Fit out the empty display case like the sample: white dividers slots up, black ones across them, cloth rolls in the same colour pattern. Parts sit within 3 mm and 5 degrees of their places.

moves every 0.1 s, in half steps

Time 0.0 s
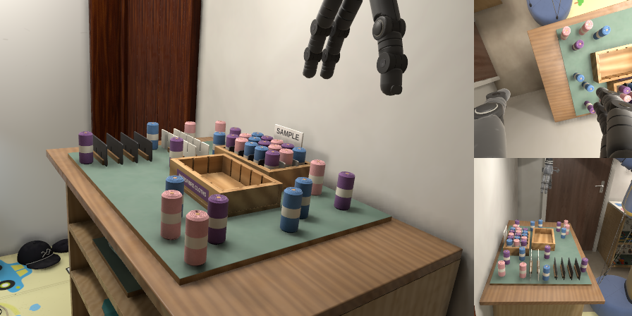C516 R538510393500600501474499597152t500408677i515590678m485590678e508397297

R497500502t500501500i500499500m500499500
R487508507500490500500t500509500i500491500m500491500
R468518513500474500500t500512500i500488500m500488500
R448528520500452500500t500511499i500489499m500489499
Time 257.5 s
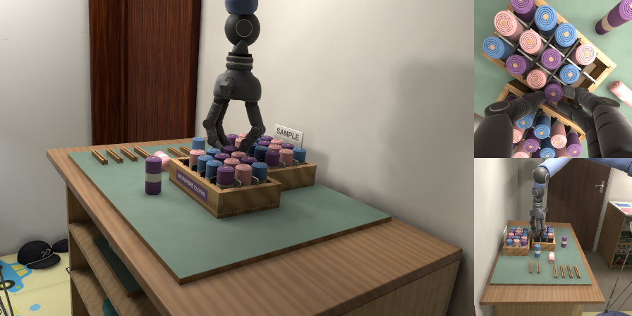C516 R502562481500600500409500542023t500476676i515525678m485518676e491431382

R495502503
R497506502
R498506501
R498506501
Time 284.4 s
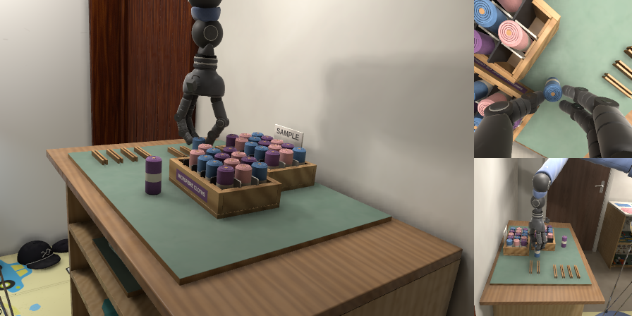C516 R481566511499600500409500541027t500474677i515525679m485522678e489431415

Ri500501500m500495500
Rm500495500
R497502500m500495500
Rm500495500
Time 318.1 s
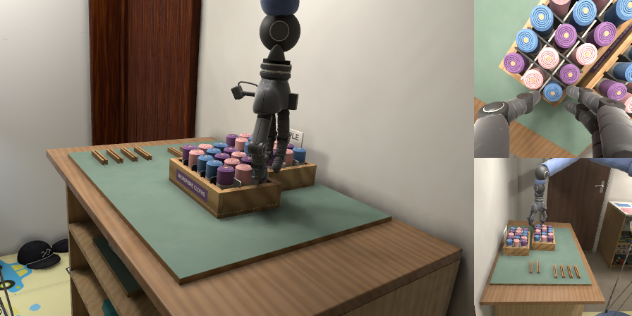C516 R520563451500600501541500591044t500466677i515533678m485532678e487435355

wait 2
Rt500505500i500495500m500495500
hold
Rt500505500i500495500m500495500
Rt500505500i500495500m500495500
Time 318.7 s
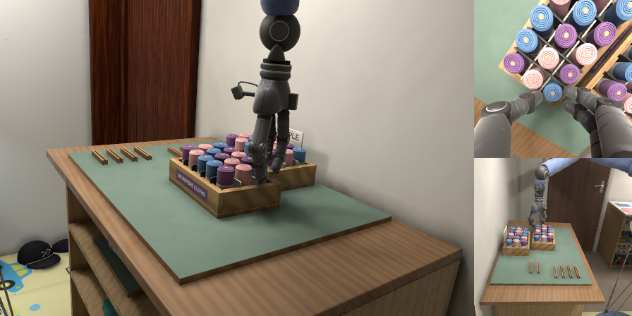C516 R520563451500600501541499591035t500471677i515528678m485528678e487435355

Rt500505500i500495500m500495500
Rt500502500i500498500m500499500
Rt500505498i500496499m500497499
Rt500507497i500494498m500495498
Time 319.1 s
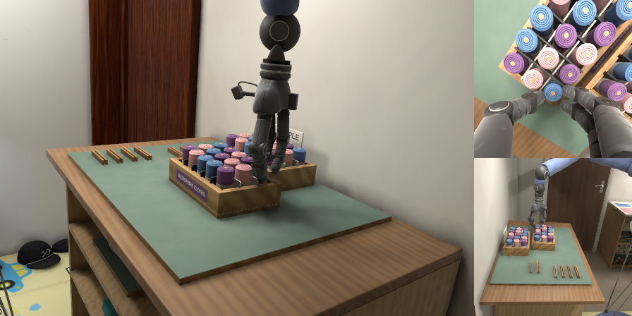C516 R520563451500600501541499591028t500474676i515525678m485524678e487435355

Rt500505498i500496498m500497499
Ri500495499m500498500
hold
Ri500494499
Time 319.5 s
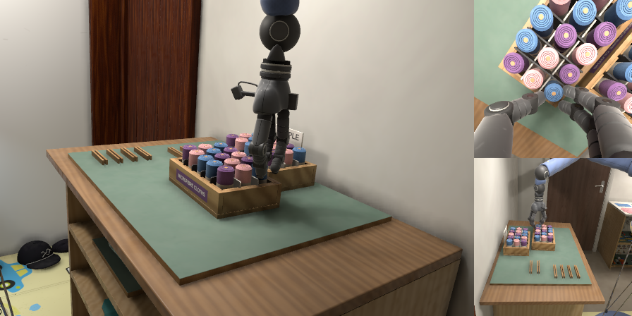C516 R520563451500600501541499591025t500476675i515526678m485521677e487435355

Rm500499500
R498498501t500504499i500493498
R498494501
R498494501m500499500
R501496502t500505499
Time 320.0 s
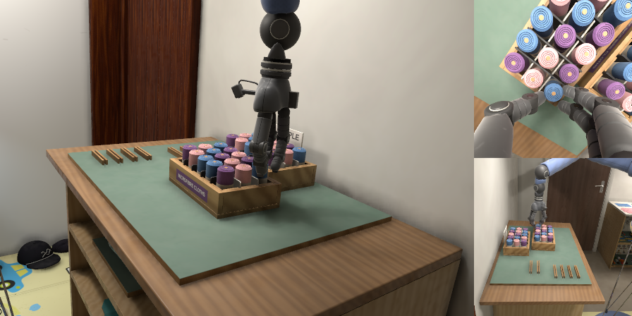C516 R520562451500600501541499591024t500476676i515525678m485520677e487435355

R503500500i500493498
R501504502m500499500
R498506501
R498506501
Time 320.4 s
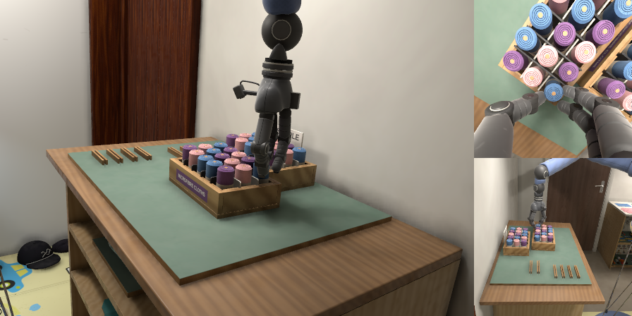C516 R521563451500600501541500591023t500476676i515525678m485519677e487435356

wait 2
Rt500504499m500501500
Ri500494498
Rt500503499
Rt500502500i500497499
Rt500501500i500500501m500499500
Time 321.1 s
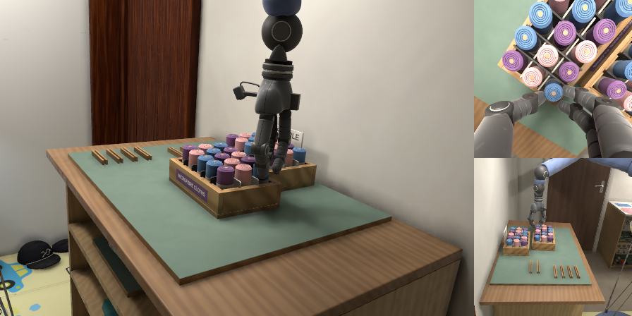C516 R521563451500600501541500591024t500476676i515525678m485520677e487436356

Rt500499500i500502500m500501500
Rt500497500i500503500m500503500
Rt500496499i500504499m500505500
Rt500492500i500507500m500510501
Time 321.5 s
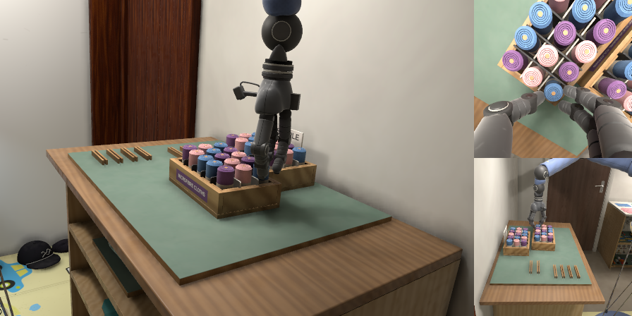C516 R521563451500600501541500591029t500473676i515528678m485522677e487436356

Ri500504500m500510501
hold
hold
Rm500502500
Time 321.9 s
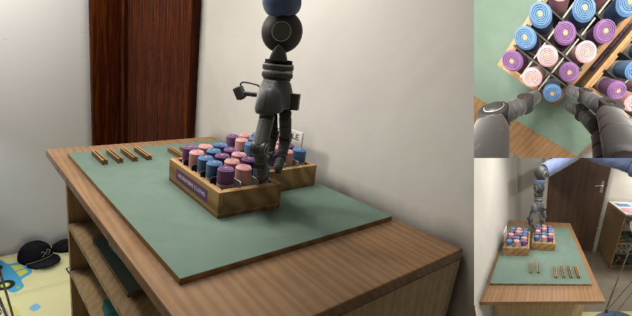C516 R521563451500600501541499591043t500467676i515532678m485532678e487436356

hold
hold
R497482502t500501500i500498500m500499500
R496462501499494498500t500504499i500496499m500496499
R490450503497464500500t500501500i500499500m500499500e493454507
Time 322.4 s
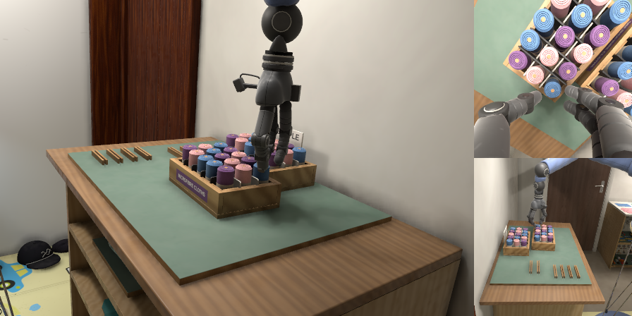C516 R520558450500600500535500594039t500469676i515530678m485530677e487433355

R482452506497430502500t500503500i500497500m500497500e492442516
R474464509496414501500t500500501i500499500m500500501
R465480510496410501500t500503500i500497500m500497500
R463492509496410501500t500499500i500501500m500501500e496466518
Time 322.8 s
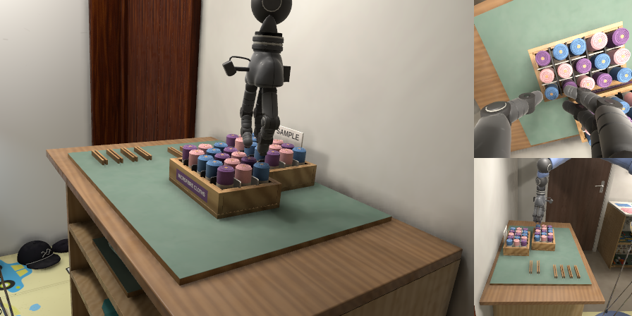C516 R514551452501600497471503596036t500470676i515528678m485529678e485423358

R464500508496410498500e495466521
R466500507496410498500e495470513
R464500508496410498500e494474509
R464500508498408497500e492474506
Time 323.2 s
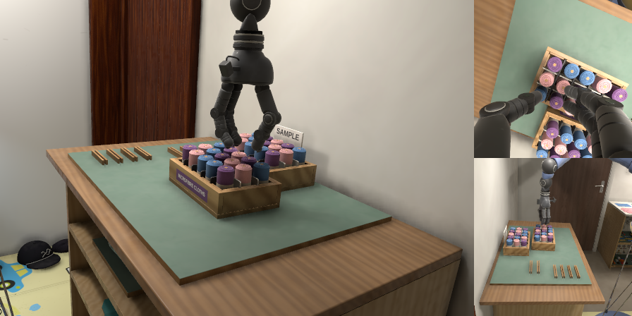C516 R507551454506600497416507554039t500469676i515530678m485530678e484416362

R466502507499408498500e492476499
R466502507499410498500e492478496
R466502507500410497500e491480491
R463502507500410497500e491482487
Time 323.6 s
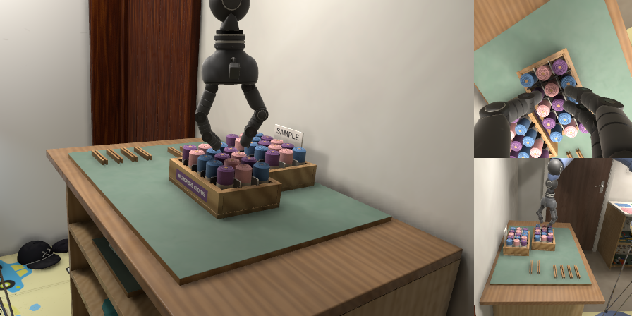C516 R500551455509600501401509487039t500469676i515530678m485530678e482411362

R463500507500410497500e492492479
R461502508502410496500e497520461
R457504509503412498500e498524460
R453510509502422499500e498510477
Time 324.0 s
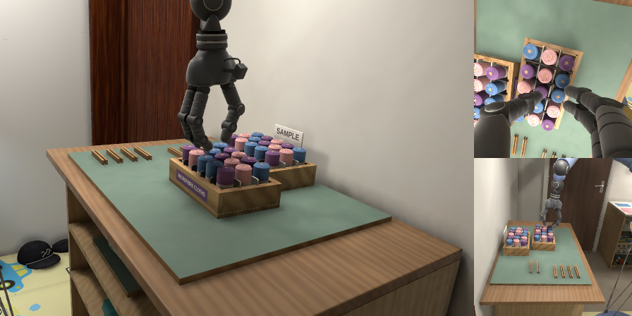C516 R491552457508599508432512428039t500469676i515530678m485530678e482413357

R452516512502438499500e500506493
R467524509500464500500e504514495
R485524503e507530485
R496518501
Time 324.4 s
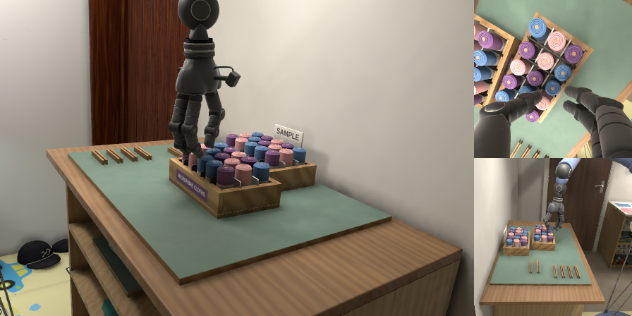C516 R486556458507599510450512414039t500469676i515530678m485530678e483417356

hold
hold
hold
hold
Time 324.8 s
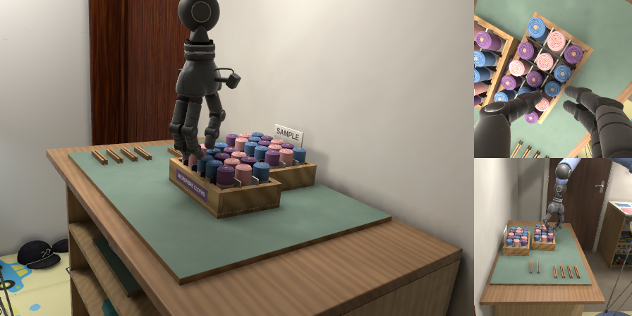C516 R486557458507599510450512414039t500469676i515530678m485530678e483418356

hold
hold
R499502506503500500500
R497506510
R497510507500498500500
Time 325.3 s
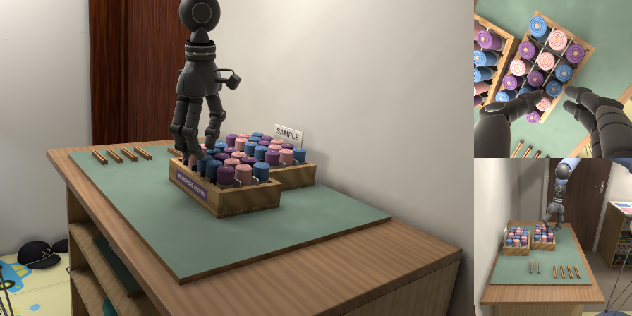C516 R486557459506599511450513415039t500469676i515530678m485530678e483419356

R498514504
R498516501500500500500
R498516501
R498514501
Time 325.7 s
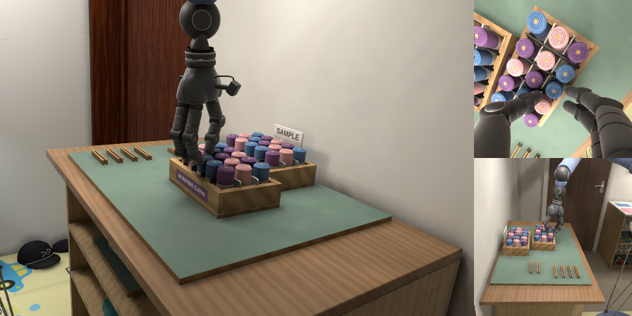C516 R486560459506599511450512414039t500469676i515530678m485530678e484421357

R497512502
R497508502
R498506501
hold
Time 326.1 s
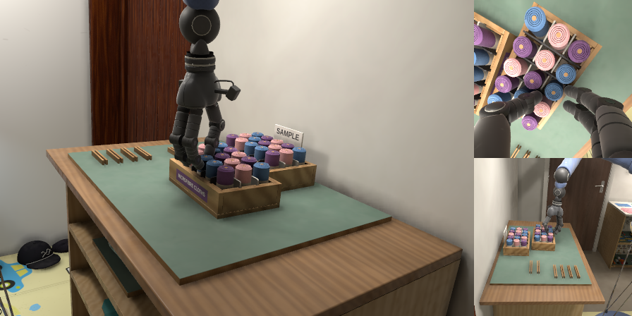C516 R486562459506599511450512414039t500469676i515530678m485530678e485422357

hold
hold
R497500502t500504500i500495500m500495500
hold
Rt500504500i500495500
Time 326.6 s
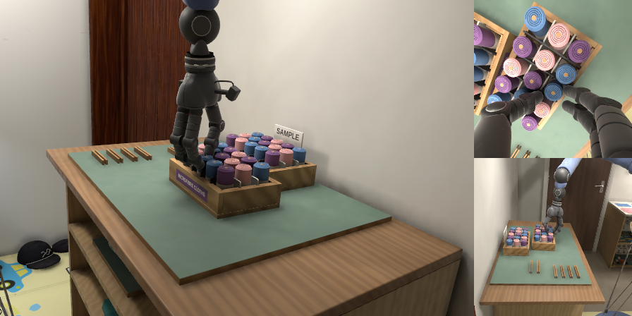C516 R486562459506599511450512414033t500471676i515527678m485527678e485422357

Rt500504500i500496500m500496500
Rt500502500i500498500m500498500
Rt500504499i500497499m500498499
Rt500503499i500498499
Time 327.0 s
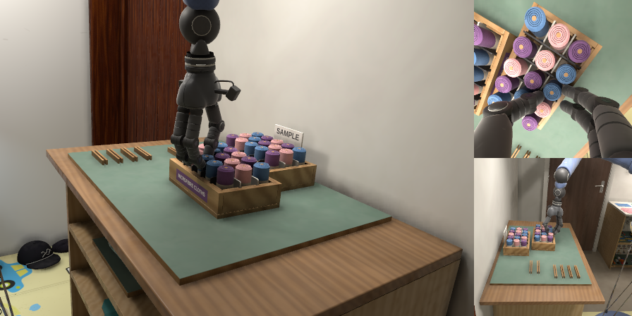C516 R486562459506599511450512414029t500473677i515525678m485524678e485422357

Rt500504499i500497499m500498500
hold
Ri500496499m500499500
Rt500504499m500499500
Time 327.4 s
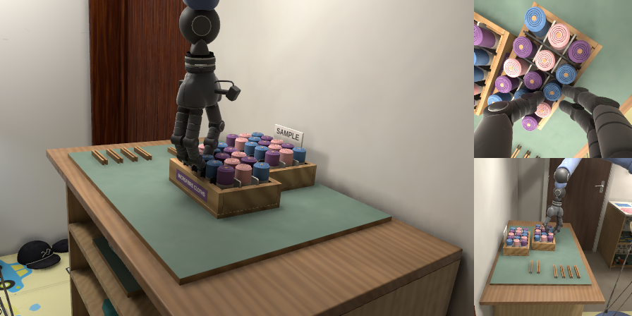C516 R486562459506599511450512414027t500473676i515525678m485522678e485422357

R498500501t500505499i500495499m500498500
R498496501t500506498i500494498m500498499
R497494502t500505499i500495499
R497496507t500502500i500496499m500501500
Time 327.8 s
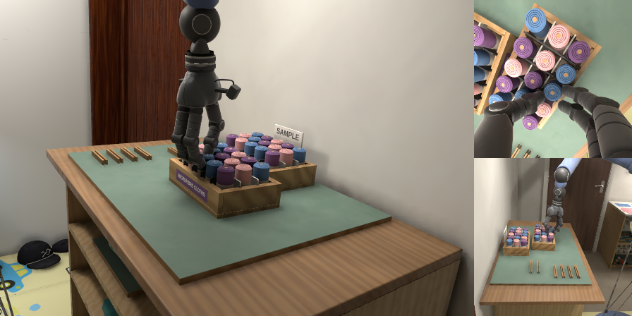C516 R486562459506599511450512414025t500475676i515525678m485520677e485422357

Rt500501500
R500504503
R498506501t500503499i500495499
R498506501
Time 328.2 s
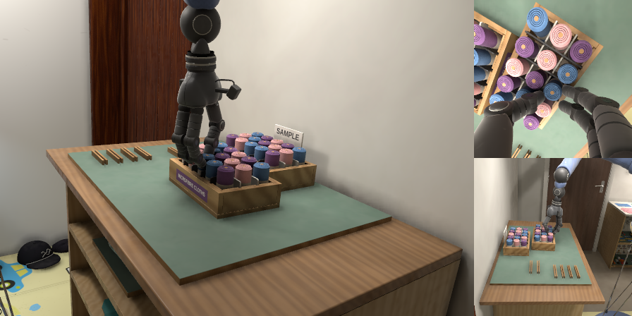C516 R486562460506599511450512414027t500474676i515525678m485521677e485422358

R498504501
hold
R497502502
hold
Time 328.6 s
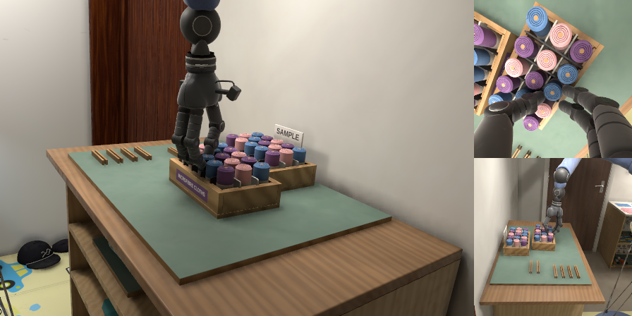C516 R486562460506599511450512414026t500474676i515525678m485521677e485422358

hold
Rt500502499i500496499
Rt500501500i500499500
Rt500499500i500501500m500501500
Rt500498500i500502500m500503500
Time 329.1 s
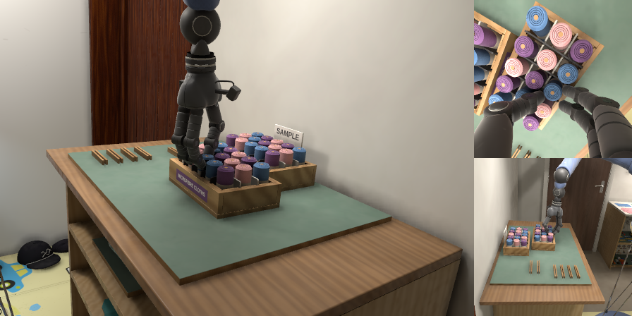C516 R486562460506599511450512414028t500474676i515526678m485522677e485422358

Rt500496500i500503500m500504500
Rt500496500i500504500m500505500
hold
Rt500498500
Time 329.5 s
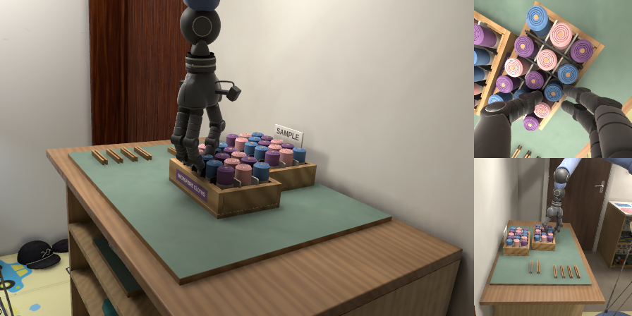C516 R486563460506599511450512414036t500470676i515529678m485527677e485423358

Ri500502500
hold
Ri500502500
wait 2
R498494501
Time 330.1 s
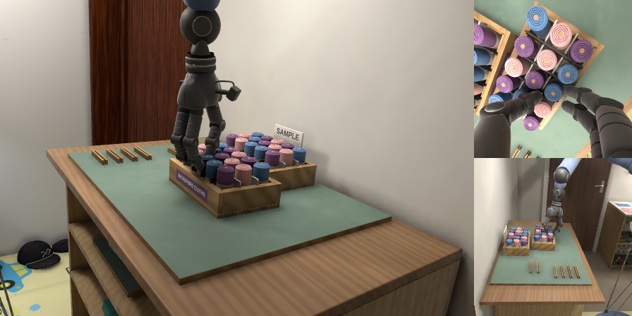C516 R486562460506599511450512414038t500469676i515531678m485527677e485423358

R498488501
R497484500m500501500
R497482500i500499500m500502501
R497480502497500500500
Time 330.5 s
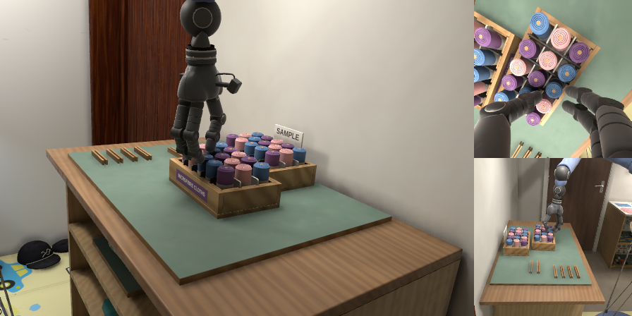C516 R486558460506599511450512414038t500469676i515531678m485528678e484420356

R497482502
Rm500501500
R498498501
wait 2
R498500501
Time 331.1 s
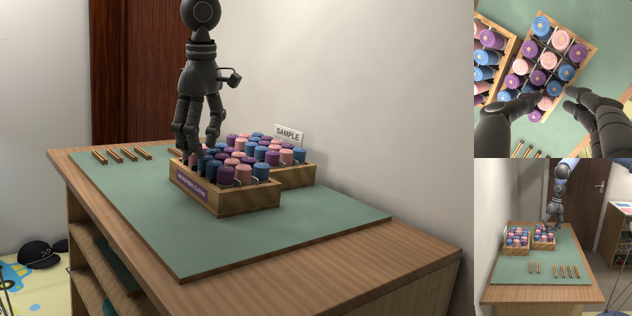C516 R486556460506599510450511414039t500469676i515530678m485530678e484419357

Re497492495
hold
hold
R505502489502502499500
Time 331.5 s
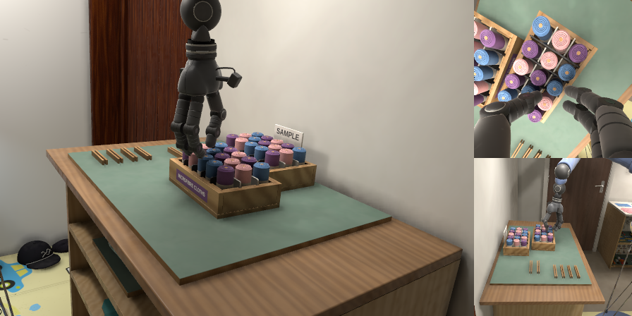C516 R486556460506599510450512414039t500469676i515530678m485530678e484418358

R511502477502504499500
R515500470502506499500
R517500468502508499500
R511500475
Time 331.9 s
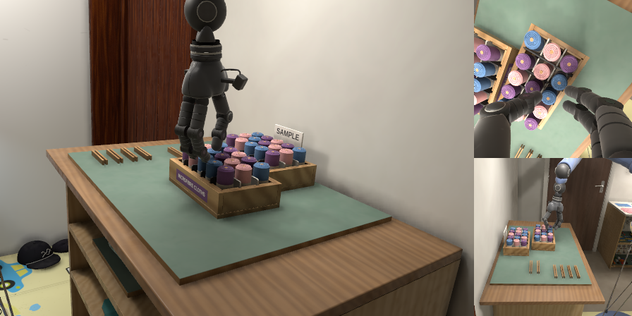C516 R490556454507599511446513417039t500469676i515530678m485530678e482419349

R507502483502502499500
R504502492
hold
hold
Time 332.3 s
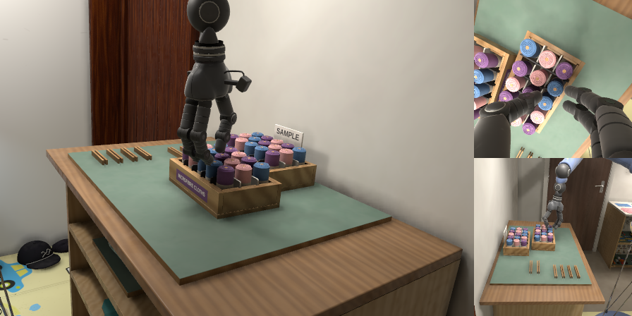C516 R491557451508599512446514417039t500469676i515530678m485530678e481420346

hold
hold
R497502500498502501500
R498504501
R498510501
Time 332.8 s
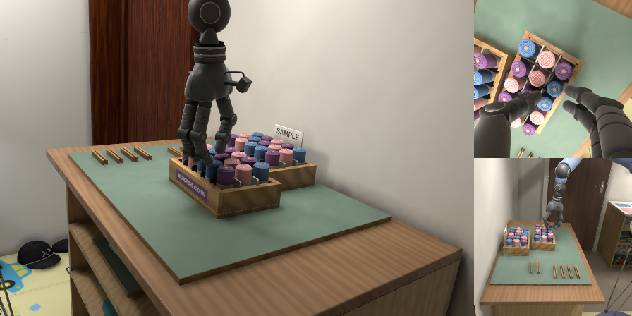C516 R491557451507599511445513418039t500469676i515530678m485530678e481420347

R498514501e503516493
R498514501e504530488
R497514502e504532485
R496516501
